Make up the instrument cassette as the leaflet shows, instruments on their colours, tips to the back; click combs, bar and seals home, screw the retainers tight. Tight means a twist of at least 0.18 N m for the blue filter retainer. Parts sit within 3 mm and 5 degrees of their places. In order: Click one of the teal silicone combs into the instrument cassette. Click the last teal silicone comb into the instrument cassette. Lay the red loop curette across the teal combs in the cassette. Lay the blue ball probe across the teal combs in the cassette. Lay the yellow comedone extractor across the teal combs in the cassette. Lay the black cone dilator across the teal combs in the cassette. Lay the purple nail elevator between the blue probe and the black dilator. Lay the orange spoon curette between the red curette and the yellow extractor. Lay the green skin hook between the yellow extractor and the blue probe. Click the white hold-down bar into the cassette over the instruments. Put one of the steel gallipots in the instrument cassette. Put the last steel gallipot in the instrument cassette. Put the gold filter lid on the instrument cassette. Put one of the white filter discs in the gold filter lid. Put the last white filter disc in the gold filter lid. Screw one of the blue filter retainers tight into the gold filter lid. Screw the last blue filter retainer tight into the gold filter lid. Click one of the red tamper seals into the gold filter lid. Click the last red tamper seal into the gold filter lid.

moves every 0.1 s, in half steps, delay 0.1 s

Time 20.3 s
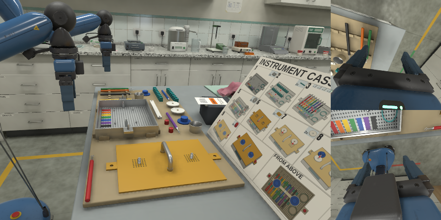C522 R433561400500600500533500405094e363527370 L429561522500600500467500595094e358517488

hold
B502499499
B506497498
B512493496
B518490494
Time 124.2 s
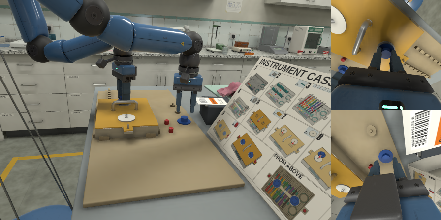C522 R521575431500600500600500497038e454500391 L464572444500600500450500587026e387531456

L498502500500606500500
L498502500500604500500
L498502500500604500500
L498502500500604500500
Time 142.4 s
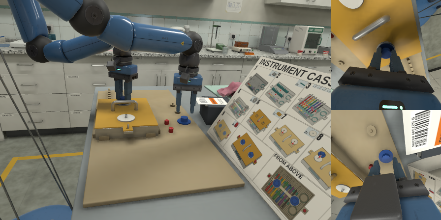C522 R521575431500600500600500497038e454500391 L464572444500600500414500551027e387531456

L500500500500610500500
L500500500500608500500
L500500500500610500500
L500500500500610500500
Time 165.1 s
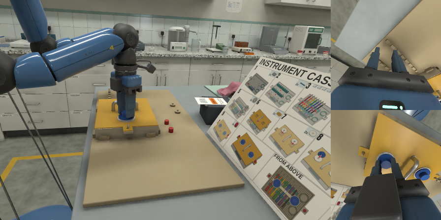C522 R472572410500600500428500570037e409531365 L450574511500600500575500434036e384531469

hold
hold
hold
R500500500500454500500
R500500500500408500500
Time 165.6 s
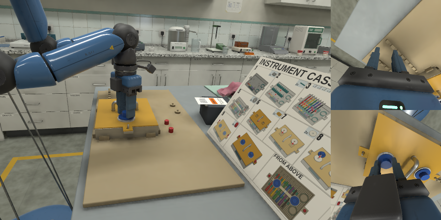C522 R472572410500600500425500566035e409531365 L450574511500600500575500434036e384531469

R500498500500392500500
R498498500500390500500
R498500500500390500500
R500500498500390500500
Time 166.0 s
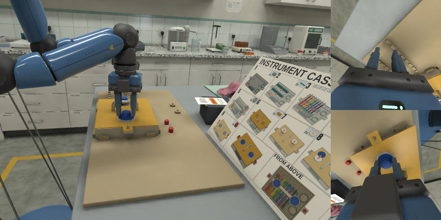C522 R472572410500600500400500490035e409531365 L450574511500600500575500434036e384531469

R500500498500390500500
R500500500500392500500
R500498500500392500500
R500498500500390500500
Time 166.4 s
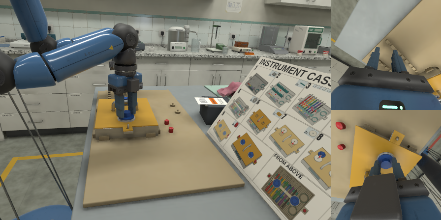C522 R472572410500600500440500420035e409531365 L450574511500600500575500434036e384531469

R500500500500390500500
R500500500500392500500
R500500500500390500500
R500498500500390500500
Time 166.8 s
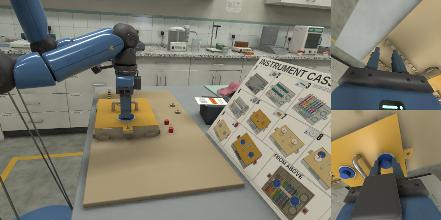C522 R472572410500600500519500402035e409531365 L450574511500600500575500434036e384531469

R500498500500390500500
R498500500500390500500
R498500500500392500500
R500500500500392498500
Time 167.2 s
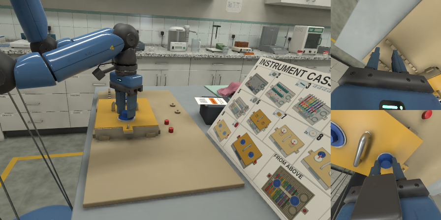C522 R472572410499600500586501449035e409531365 L450574511500600500575500434036e384531469

R500498500500390498500
R500500500498390500500
R500500500500390500500
R500498500500398500500
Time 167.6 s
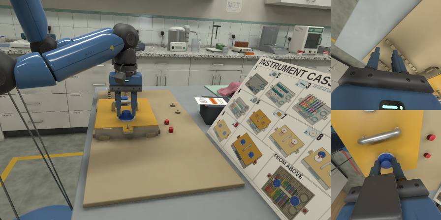C522 R472572410500600500596500529035e409531365 L450574511500600500575500434036e384531469

R500498500500438500500
R500500500500478500500
hold
R500500500500500498465
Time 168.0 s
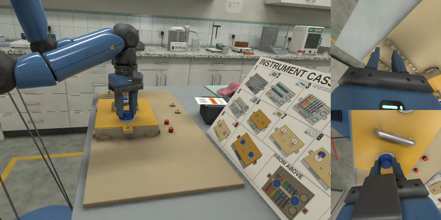C522 R472572410500600500577500563035e409531365 L450574511500600500575500434036e384531469

hold
hold
hold
hold
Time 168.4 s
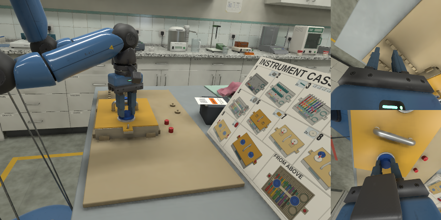C522 R472572410500600500578500563027e409531365 L450574511500600500575500434036e384531469

hold
R498500500500508502500
R498500500500546502500
R498500500500588502500
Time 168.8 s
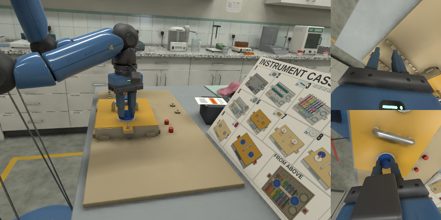C522 R472572410500600500582500557027e409531365 L450574511500600500575500434036e384531469

R500500500500606502500
R500500500500610502500
R500500500500610502500
R498500500502610502500
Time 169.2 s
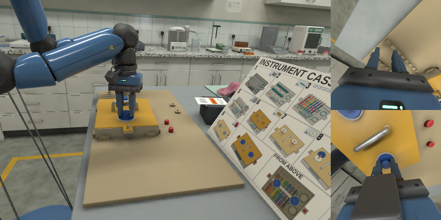C522 R472572410500600500598500481027e409531365 L450574511500600500575500434036e384531469

R498500500502610500500
R498500500500608502500
R498500500500608502500
R500500500502610500500
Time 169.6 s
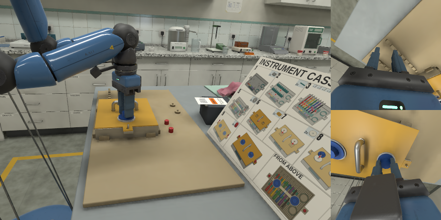C522 R472572410500600500553500415027e409531365 L450574511500600500575500434036e384531469

R500500500502610500500
R500500500502610500500
R500500500502610500500
R500500500502610500500
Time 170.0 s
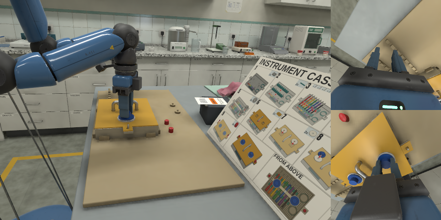C522 R472572410500600500472500404027e409531365 L450574511500600500575500434036e384531469

R500500500502610500500
R500500500500610500500
R500500500500610500500
R500500500500608500500
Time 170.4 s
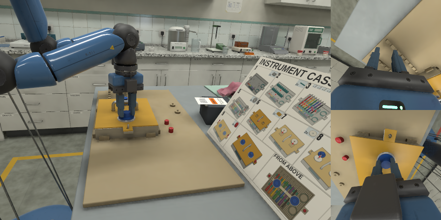C522 R472572410500600500410500456027e409531365 L450574511500600500575500434036e384531469

R500500500500608500500
R500500500500610500500
R500500500500610500500
R500500500500602500510
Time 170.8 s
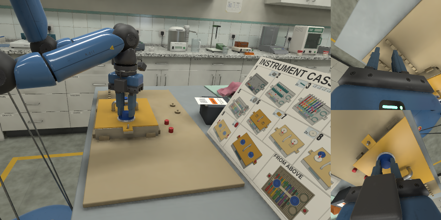C522 R472572410500600500407500537027e409531365 L450574511500600500575500434036e384531469

R500500500500564500508
hold
hold
R498498500500500500500
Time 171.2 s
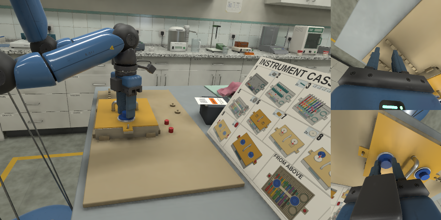C522 R472572410500600500428500569035e409531365 L450574511500600500575500434036e384531469

hold
hold
R500500498
hold
R500500500
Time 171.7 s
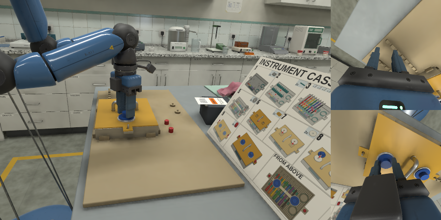C522 R472572410500600500428500569035e409531365 L450574511500600500575500434036e384531469

hold
hold
R500500500500454500500
R500500500500408500500
R500498500500392500500
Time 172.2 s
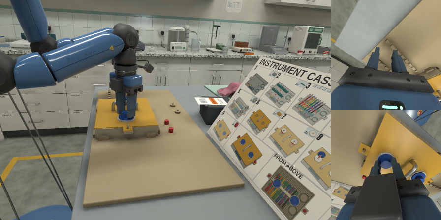C522 R472572410500600500413500550035e409531365 L450574511500600500575500434036e384531469

R500498500500390500500
R500500500500390500500
R500500500500390500500
R500500500500390500500
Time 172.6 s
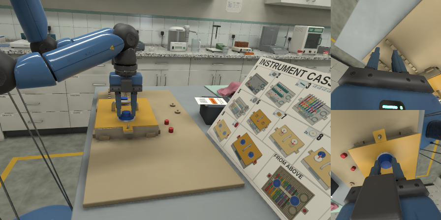C522 R472572410500600500405500470035e409531365 L450574511500600500575500434036e384531469

R500498500500392500500
R500498500500392500500
R500500500500390500500
R500500500500390500500
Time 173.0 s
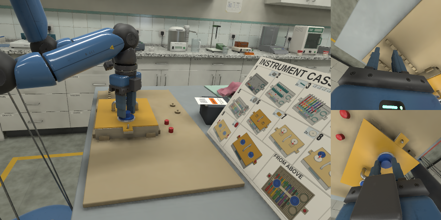C522 R472572410500600500458500409035e409531365 L450574511500600500575500434036e384531469

R498500500500392500500
R498498500500390500500
R500500498500390500500
R500500498500392500500
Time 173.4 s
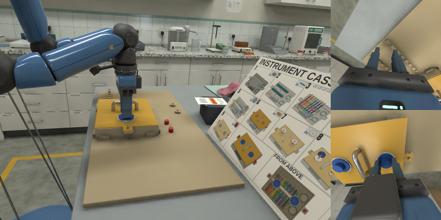C522 R472572410500600500540500408035e409531365 L450574511500600500575500434036e384531469

R500500500500390500500
R500498500500390500500
R500498500500390500500
R500500500500392500500
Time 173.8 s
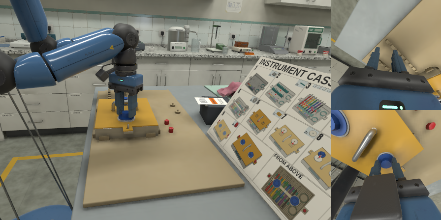C522 R472572410500600500595500468035e409531365 L450574511500600500575500434036e384531469

R500500500500392500500
R500500500500390500500
R500498500500398498500
R500498500500436498500
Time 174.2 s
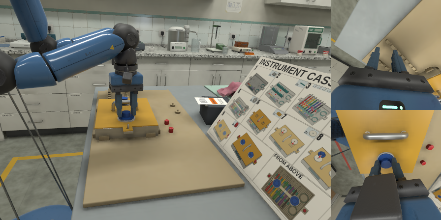C522 R472572410500600500588500547035e409531365 L450574511500600500575500434036e384531469

R498500500500478500500
hold
R500500500500500500465
hold
hold
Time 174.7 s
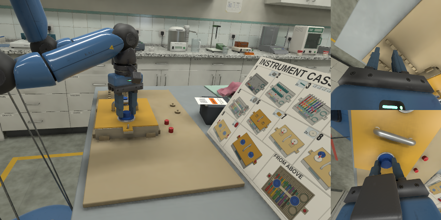C522 R472572410500600500577500563035e409531365 L450574511500600500575500434036e384531469

hold
hold
hold
R498500500500508500500
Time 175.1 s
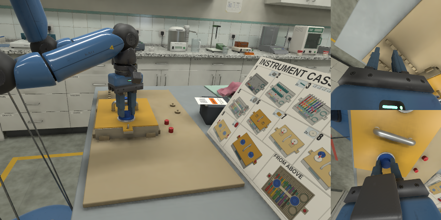C522 R472572410500600500578500563027e409531365 L450574511500600500575500434036e384531469

R500500500500546500500
R500500500500588500500
R500500500500606500500
R500500500500610500500
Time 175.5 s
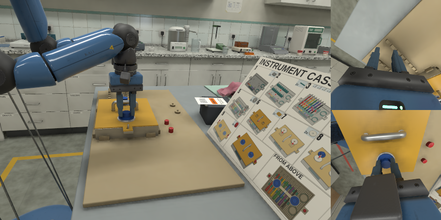C522 R472572410500600500597500523027e409531365 L450574511500600500575500434036e384531469

R500500500500610500500
R500500500500610500500
R500500500500610500500
R500500500500610500500
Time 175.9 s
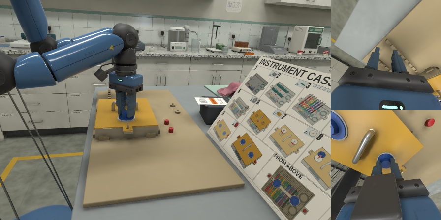C522 R472572410500600500582500443027e409531365 L450574511500600500575500434036e384531469

R500500500500610500500
R500500500502608500500
R500500500502608500500
R500500500502610500500
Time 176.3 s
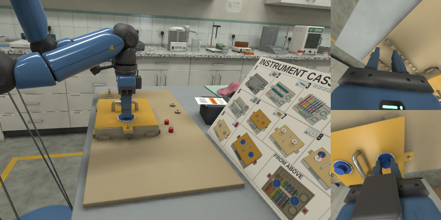C522 R472572410500600500514500401027e409531365 L450574511500600500575500434036e384531469

R500500500502610500500
R500500500502610500500
R500500500502610500500
R500500500502610500500
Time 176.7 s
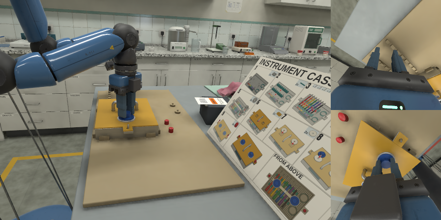C522 R472572410500600500436500423027e409531365 L450574511500600500575500434036e384531469

R500500500500610500500
R500500500500610500500
R500500500500608500500
R500500500500610500500
